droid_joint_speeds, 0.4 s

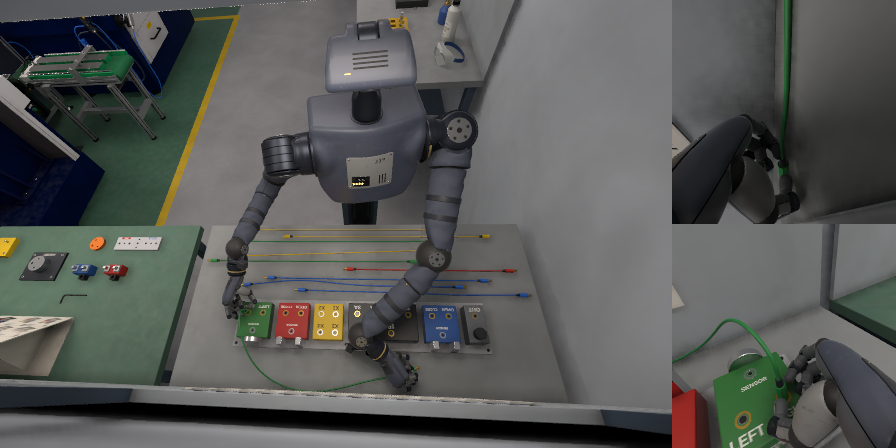R joints -35 14 35 116 46 -37 36, 362 -448 51, 57 39 -72, 60 -80 3, 10, tips 18 29 107, 17 65 108, 6 43 74, -10 41 65, -22 39 60. L joints 55 -10 -96 41 8 -91 53, 593 66 3, -1 80 -60, -100 -1 0, 9, tips 17 -30 106, 18 -64 108, 7 -43 75, -10 -40 66, -21 -39 60. Torso joints 806. Base. Camera 634 -98 1053, -49 -1 -87, 11 99 -8

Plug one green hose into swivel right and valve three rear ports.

[0.00, 0.00, 0.00, 0.00, 0.00, 0.00, 0.00, 0.89, 0.000, 0.000, 0.000, 0.000, 0.000, 0.000, 0.000, 0.000, 0.000, 0.000, 0.000, 0.000, 0.000, 0.000, 0.000, 0.00, 0.00, 0.00, 0.00, 0.00, 0.00, 0.00, 1.00, 0.000, -0.007, 0.000, 0.001, 0.015, 0.000, 0.000, 0.000, 0.000, 0.000, 0.000, 0.000, 0.000, 0.000, 0.000, 0.000, 0.000, 0.000, 0.000]
